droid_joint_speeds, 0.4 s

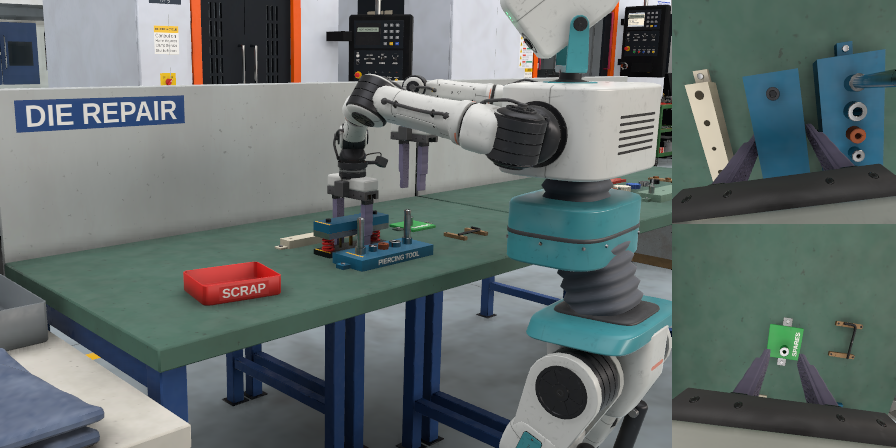R joints 95 26 -88 52 -89 96 -57, 612 -249 118, 0 0 -100, -99 12 0, 50. L joints 101 4 -124 58 119 -69 129, 568 54 12, 0 -1 -100, -99 12 0, 80. Torso joints 375. Base. Camera -594 1431 448, 65 -73 -21, -75 -66 1

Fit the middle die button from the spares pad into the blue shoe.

[-0.11, 0.00, -0.02, 0.06, -0.03, -0.12, 0.06, 0.57, 0.19, 0.05, 0.12, 0.04, 0.04, -0.21, 0.00, 0.38, 0.000, 0.000, 0.000, 0.000]
